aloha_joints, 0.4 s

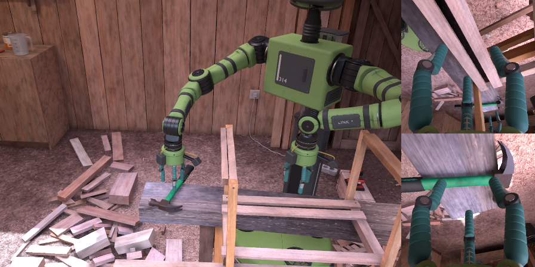R joints 70 17 -84 49 75 -74 65, 601 -146 73, 4 2 -100, 54 84 4, 69. L joints 99 59 -119 128 81 -71 24, 365 224 161, 0 0 -100, 71 71 0, 68. Torso joints 712. Camera 1226 660 833, -60 -64 -48, -74 68 2
[1.735, 1.033, -2.070, 2.238, 1.413, -1.238, 0.424, 0.67, 1.219, 0.297, -1.473, 0.858, 1.317, -1.300, 1.141, 0.68, 0.712]

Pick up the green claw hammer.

[1.735, 1.033, -2.070, 2.238, 1.413, -1.238, 0.423, 0.67, 1.162, 0.205, -1.465, 0.660, 1.308, -1.221, 1.041, 0.68, 0.712]
